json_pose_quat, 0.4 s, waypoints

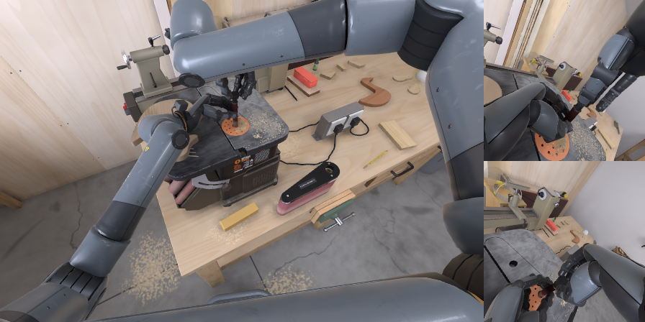R 609 -44 1213, 0 0 -100, 61 -79 0, 16, tips 16 30 123, 25 62 125, 6 64 124, -13 57 121. L 608 -39 1147, 0 -94 -35, -100 0 0, 8, tips 17 -34 123, 25 -59 125, 6 -59 125, -13 -42 57. Base. Head -7 54. Camera 124 -7 1579, 58 -7 -81, -12 -99 0
{"right": {"position": [0.609, -0.044, 1.213], "rotation": [0.000, -0.947, -0.321, 0.000], "gripper": 0.016, "thumb": [0.016, 0.030, 0.123], "index": [0.025, 0.062, 0.125], "middle": [0.006, 0.064, 0.124], "ring": [-0.013, 0.057, 0.121]}, "left": {"position": [0.608, -0.039, 1.147], "rotation": [0.404, 0.582, -0.579, 0.403], "gripper": 0.008, "thumb": [0.017, -0.034, 0.123], "index": [0.025, -0.059, 0.125], "middle": [0.006, -0.059, 0.125], "ring": [-0.013, -0.042, 0.057]}, "base": [0.000, 0.000, 0.000], "head": [-0.119, 0.951]}

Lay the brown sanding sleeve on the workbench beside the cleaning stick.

{"right": {"position": [0.608, -0.046, 1.214], "rotation": [0.003, -0.731, -0.682, 0.000], "gripper": 0.002, "thumb": [0.022, 0.065, 0.106], "index": [0.023, 0.039, 0.115], "middle": [0.006, 0.053, 0.119], "ring": [-0.014, 0.057, 0.121]}, "left": {"position": [0.607, -0.039, 1.147], "rotation": [0.403, 0.578, -0.585, 0.402], "gripper": 0.000, "thumb": [0.024, -0.072, 0.102], "index": [0.023, -0.037, 0.115], "middle": [0.006, -0.042, 0.116]}, "head": [-0.118, 0.950]}
